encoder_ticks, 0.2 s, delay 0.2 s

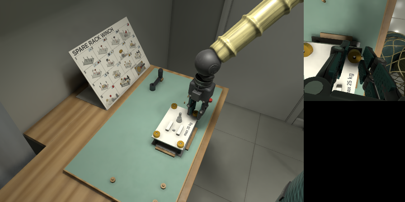R joints 146 26 33 126 -54 -48 143, 570 -120 92, -1 0 -100, -99 -12 1, 30. Torso joints 520. Camera 308 439 701, 49 -54 -69, -73 -69 2
3711,2339,2419,3486,1438,1497,3677,30,520

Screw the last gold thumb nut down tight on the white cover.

3682,2378,2462,3486,1393,1453,3458,30,520
